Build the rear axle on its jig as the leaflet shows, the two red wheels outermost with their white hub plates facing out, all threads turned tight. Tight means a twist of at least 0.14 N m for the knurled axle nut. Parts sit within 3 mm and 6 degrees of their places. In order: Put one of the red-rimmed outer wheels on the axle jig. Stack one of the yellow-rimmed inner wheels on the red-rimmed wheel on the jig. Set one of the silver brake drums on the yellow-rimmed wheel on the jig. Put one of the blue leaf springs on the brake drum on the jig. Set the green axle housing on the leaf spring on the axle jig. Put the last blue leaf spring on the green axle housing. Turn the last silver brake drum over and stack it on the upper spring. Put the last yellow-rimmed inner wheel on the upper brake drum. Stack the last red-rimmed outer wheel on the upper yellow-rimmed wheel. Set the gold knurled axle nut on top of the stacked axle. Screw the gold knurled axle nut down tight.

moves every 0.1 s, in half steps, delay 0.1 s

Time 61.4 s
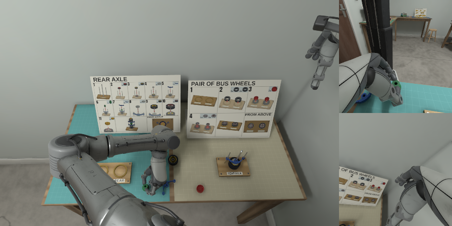C553 R591588353500600500540500592104t509490633i525612635m507613635r489613631e652561283 L472712315448582475456500590006t517465622i519434623m507453571r489456563e426632312

L581450525500456500500t500493498i501507497m500499498r500499498
L591456526498450500500t500493498m500499498
L593458526498446500500t500493498r500499499
L593458526500446500500
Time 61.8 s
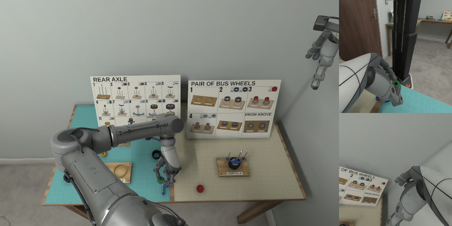C553 R591588353500600500540500592104t509490633i525612635m507613635r489613631e652561283 L490702320459582460430500571006t517465622i518434623m507452568r489455561e429630315

L593458526500446498500t500493498m500499499r500498499
L593458526500446498500
L593458524500444498500
L593458524500444498500
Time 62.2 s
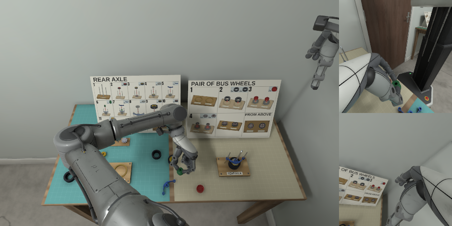C553 R591588353500600500540500592104t509490633i525612635m507613635r489613631e652561283 L510694326477582447408499539007t517465622i518434623m507451567r489453560e431630318

L593458524500446498500e507492509
L593458524500446498500
L592456522500446498500t500492498
L592458522502444498500
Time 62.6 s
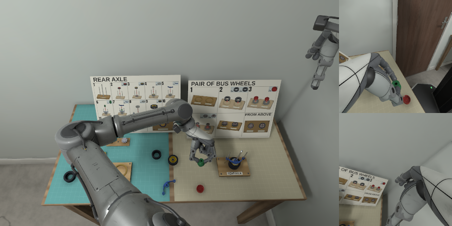C553 R591588353500600500540500592104t509490633i525612635m507613635r489613631e652561283 L530685332498582442400499502007t517465622i518434623m507451567r489453560e432628320

L592460522502444498500
L594462520502444498500t500493497
L592468520502448498500t500493497
L588478518502450498500t500493497
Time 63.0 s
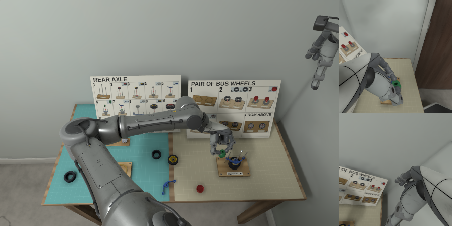C553 R591588353500600500540500592104t509490633i525612635m507613635r489613631e652561283 L550677337520582446407498463006t517465622i518434623m507451567r489453560e435627322

L581488514501456496500t500493498
L569494513503462496500t500493498
L551500508502472498500t500493498
L536502503502480498500t500493498
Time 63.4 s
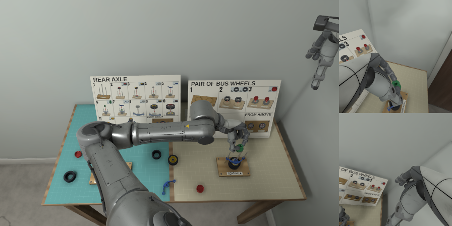C553 R591588353500600500540500592104t509490633i525612635m507613635r489613631e652561283 L567675341535582454421499438006t517465622i518434623m507451567r489453560e442635325

L522502501502486498500t500494499i501506498
Lt500495499i501505498
Lt500496499
L503498496t500497499i501503499m500501502r500501502
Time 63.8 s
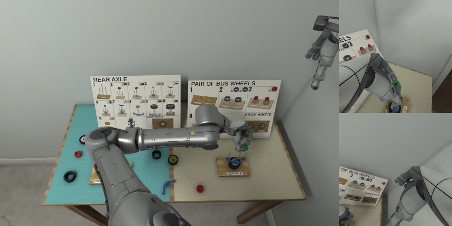C553 R591588353500600500540500592104t509490633i525612635m507613635r489613631e652561283 L570676342539582458426500432007t517465622i518434623m507451567r489453560e446642324

Lt500497499m500501503
L500502498t499497499i500503499m500501503r500502503
L500510498t500496499m500500503
L500518498
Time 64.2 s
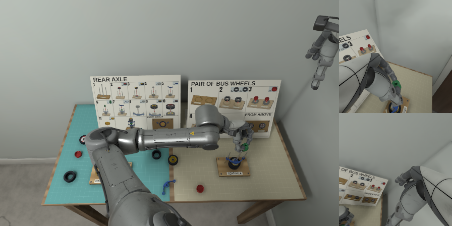C553 R591588353500600500540500592104t509490633i525612635m507613635r489613631e652561283 L570676342539582458427500432007t517466622i518434624m507452570r489455563e446642324

L501520496
L501526496
L501536496
L500552498
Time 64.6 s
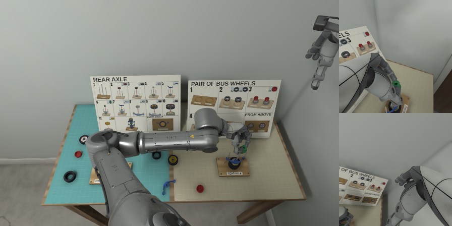C553 R591588353500600500540500592104t509490633i525612635m507613635r489613631e652561283 L570682342539582458426500432007t517466622i518434624m507452572r489455563e446645322

L502568498
L503570496
L501562496t500495499i501504499
L501546496t500495498i501505498m500500499
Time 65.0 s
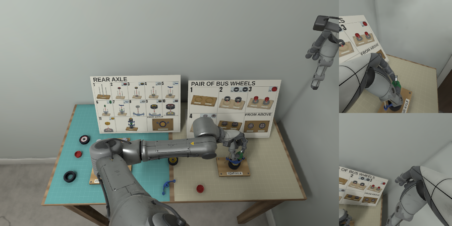C553 R591588353500600500540500592104t509490633i525612635m507613635r489613631e652561283 L570695342539582458426500432007t517466622i518434624m507452572r489455563e447651319

L501532496t500496499i501504499m500500498r500499499
L502520498500500500500t500498499i500502499m500500499
L502508498t500500501i499500500m500500501r500501500
Lt500501500i500499500r500501501
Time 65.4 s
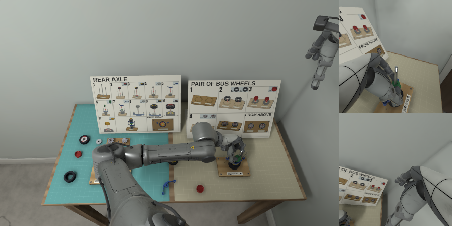C553 R591588353500600500540500592104t509490633i525612635m507613635r489613631e652561283 L570702342539582457426500432007t517466622i518434624m507452571r489454562e448655317

Lt500501500i500499500
Lt500501500i500499500
Lt500502500i500498500
Lt499505500i499495500
Lt499508500i499493500m500501504r500501504
Lt499505500m500501506r500501506
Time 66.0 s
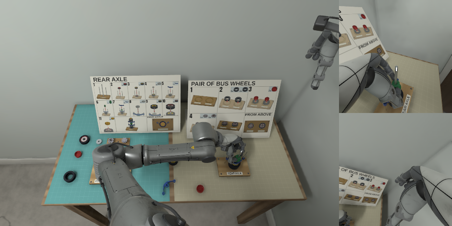C553 R591588353500600500540500592104t509490633i525612635m507613635r489613631e652561283 L570702342539582458426500432013t516470622i518429624m507452572r489455563e448655317

Lm500500506r500501506
L494494499m500500504r500500504
L481484505r500500502
L464472513m500500502
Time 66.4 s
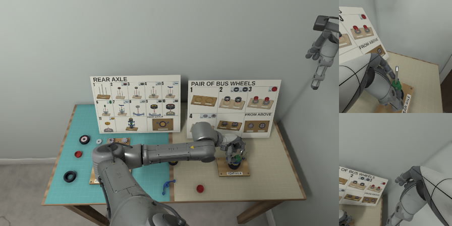C553 R591588353500600500540500592104t509490633i525612635m507613635r489613631e652561283 L569702343539582458426500432019t516474622i517425624m507453579r489456570e448655317

L447460518
L435462516502510502500t500499500i500502499
L430476508504522503500t500495499i501505498m500500498r500500499
L426496495503536505500t500499500i500502499m499500500r500500501
